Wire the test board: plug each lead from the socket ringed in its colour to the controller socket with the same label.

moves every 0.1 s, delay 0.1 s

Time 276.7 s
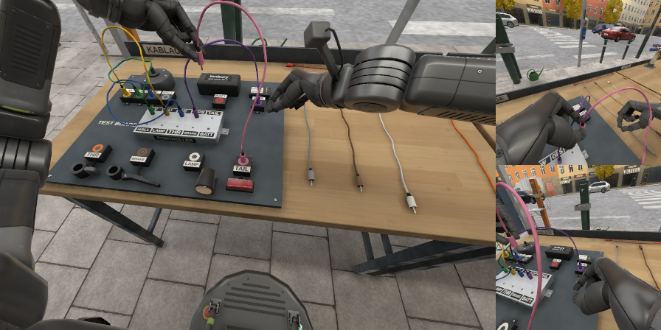C555 R513574344434574508512500599000t515540622i517553623m506543573r490540565l478539559e612534280 L473551357562575478464502407001t514465625i516442627m507455564r490457557l478458551e397568299

Rt500494502i499507502 L500537498
Ri499504501 L501538498
L501537499
L500536499
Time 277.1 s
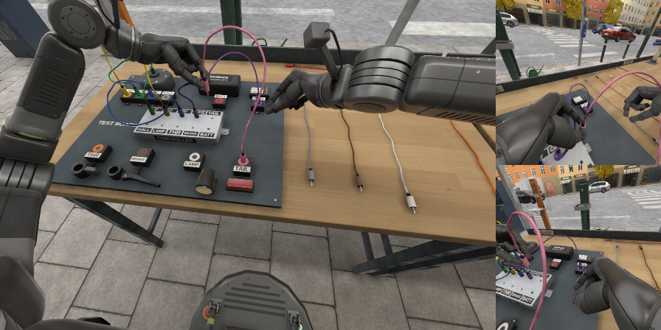C555 R513574344434574508512500599000t515536624i516558625m506544574r490540566l478539559e612534280 L473567357562575478465502407001t514465625i516443627m507456565r490458558l478459553e394576293

Rt500499500 L500531499
L500526499
L500517503
L498507508
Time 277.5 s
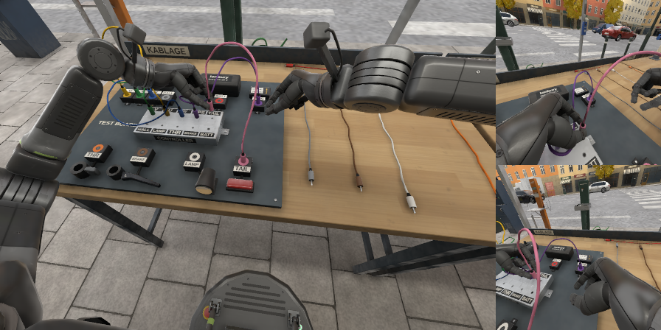C555 R513574344434574508512500599001t515535624i516559625m506544574r490540566l478539559e612534280 L473581357562575478465502407001t514466625i516443627m507456565r490458558l478459553e392582289

L497501509
L498499505
hold
hold
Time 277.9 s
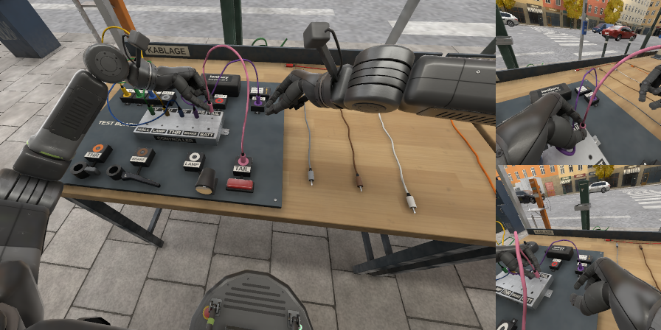C555 R513574344434574508512500599002t515535624i516559625m506544574r490540566l478539559e612534280 L472583360562575478465502407001t514466625i516443627m507456565r490458558l478459553e393583290

hold
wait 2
R500499498 L500499499
hold
hold
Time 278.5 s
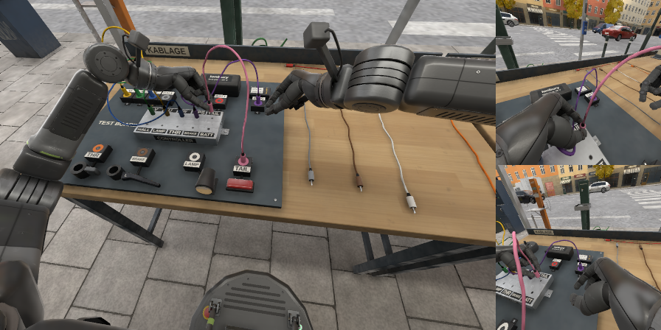C555 R512574344434574508512500599002t515535624i516559625m506544574r490540566l478539559e612534280 L472583360562575478465502406001t514466625i516443627m507456565r490458558l478459553e393583290

hold
L499502499
L499505500
L499507500
L500506499
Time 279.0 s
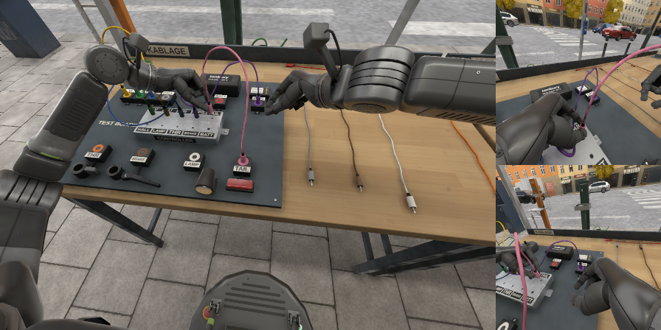C555 R512574344434574508512500599002t515535624i516559625m506544574r490540566l478539559e612534280 L472584360562575478465502406001t514466625i516443627m507456565r490458558l478459553e393583289

L500505499
L500505499
L501504499
hold
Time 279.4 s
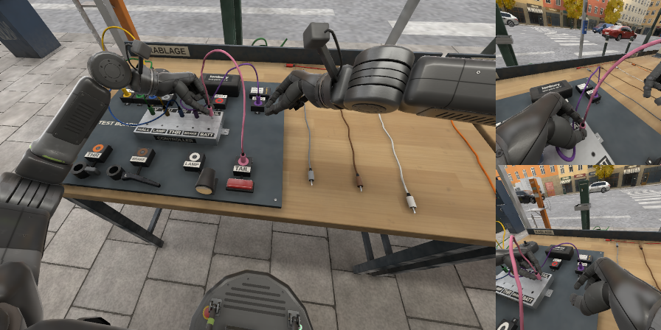C555 R512574344434574508512500599002t515535624i516559625m506544574r490540566l478539559e612534280 L471587360562575478465502406001t514466625i516443627m507456565r490458558l478459553e393584288

Lt501490497m500500501
Lt501489497i501512496
Lt501488496i502513495m500500499r500499499l501499499
Lt501486496i502514495m500499498r500499498
